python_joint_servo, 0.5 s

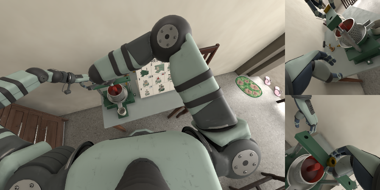R joints 124 -18 63 92 60 6 14, 460 134 253, 0 1 -100, 99 14 0, 24, tips 12 20 104, 20 57 105, 5 57 105, -8 36 47. L joints 111 61 47 91 29 -25 -110, 511 305 172, 1 0 -100, -51 86 -1, 35, tips 12 -15 105, 20 -63 105, 6 -63 105, -8 -34 56. Torso joints 827. Base. Head -8 64. Camera 117 -5 738, 43 -6 -90, -14 -99 0
right.servo_j([2.156, -0.317, 1.106, 1.611, 1.039, 0.109, 0.240])
right.gripper.move(0.024)
right.move_thumb(0.012, 0.020, 0.104)
right.move_index(0.020, 0.057, 0.105)
right.move_middle(0.005, 0.057, 0.105)
right.move_ring(-0.008, 0.036, 0.047)
left.servo_j([1.933, 1.067, 0.813, 1.596, 0.509, -0.438, -1.926])
left.gripper.move(0.035)
left.move_thumb(0.012, -0.015, 0.105)
left.move_index(0.020, -0.063, 0.105)
left.move_middle(0.006, -0.063, 0.105)
left.move_ring(-0.008, -0.034, 0.056)
torso.move(0.827)
base.move(0.000, 0.000, 0.000)
head.move(-0.140, 1.118)

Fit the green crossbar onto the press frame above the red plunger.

right.servo_j([2.100, -0.308, 1.126, 1.601, 1.075, 0.156, 0.221])
right.gripper.move(0.009)
right.move_thumb(0.015, 0.049, 0.093)
right.move_index(0.018, 0.040, 0.100)
right.move_middle(0.005, 0.043, 0.099)
left.servo_j([1.934, 1.068, 0.813, 1.599, 0.510, -0.436, -1.926])
left.move_thumb(0.012, -0.016, 0.105)
head.move(-0.140, 1.117)
